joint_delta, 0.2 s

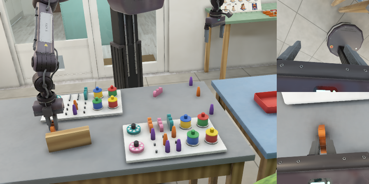R joints 70 77 -117 60 -45 17 -71, 334 -643 29, 0 0 -100, 46 89 0, 13. L joints -6 104 -22 134 -60 -8 130, 282 348 173, 0 0 -100, 0 -100 0, 110. Torso joints 815. Base. Camera 1337 -871 686, -74 48 -47, 57 82 -5

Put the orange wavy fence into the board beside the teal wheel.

R559578523590430447473487 L502503496502504500500500 B500500500
